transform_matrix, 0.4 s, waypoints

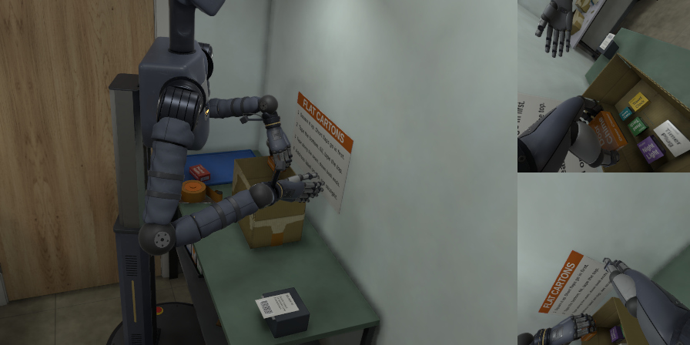R 411 -48 383, 3 100 -3, 95 -4 -32, 30, tips 56 104 74, 27 143 97, 4 154 102, -18 145 98, -40 125 83. L 379 228 265, 15 21 -97, -30 94 16, 67, tips 15 -5 125, 21 -87 126, 4 -86 126, -13 -85 122, -28 -83 109. Base. Camera 224 -1395 1153, 5 87 -50, 100 -1 8
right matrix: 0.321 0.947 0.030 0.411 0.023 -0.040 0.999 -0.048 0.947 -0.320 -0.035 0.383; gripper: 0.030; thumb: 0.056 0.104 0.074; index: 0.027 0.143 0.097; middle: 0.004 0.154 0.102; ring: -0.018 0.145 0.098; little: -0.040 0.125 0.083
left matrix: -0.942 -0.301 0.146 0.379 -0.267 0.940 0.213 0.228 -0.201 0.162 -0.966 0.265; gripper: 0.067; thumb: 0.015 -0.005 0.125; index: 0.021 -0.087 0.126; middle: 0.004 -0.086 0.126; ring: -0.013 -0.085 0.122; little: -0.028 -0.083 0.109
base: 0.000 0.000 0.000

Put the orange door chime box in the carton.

right matrix: 0.320 0.947 0.030 0.410 0.024 -0.040 0.999 -0.048 0.947 -0.319 -0.035 0.383; thumb: 0.057 0.104 0.074
left matrix: -0.946 -0.286 0.151 0.391 -0.249 0.942 0.225 0.219 -0.207 0.175 -0.963 0.129; gripper: 0.052; thumb: 0.015 -0.019 0.124; index: 0.021 -0.079 0.126; middle: 0.004 -0.081 0.125; ring: -0.013 -0.083 0.122
